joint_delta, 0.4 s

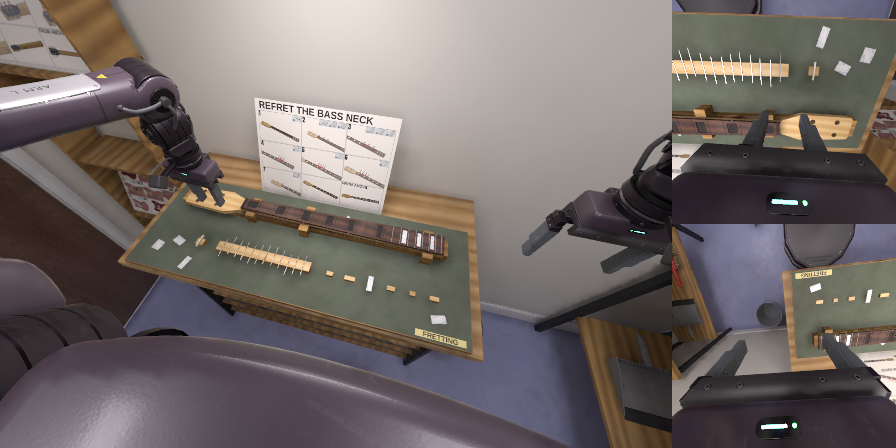R joints -22 134 25 119 -65 33 145, 420 -291 305, 0 0 -100, 0 100 0, 110. L joints 121 70 -133 93 -76 10 108, 457 445 178, 0 -1 -100, 4 100 -1, 44. Torso joints 835. Base. Head 16 54. Camera 125 21 676, 56 16 -82, 27 -96 0

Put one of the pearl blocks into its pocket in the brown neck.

R499501500499500500500500 L520600490446469461338500 B500500500
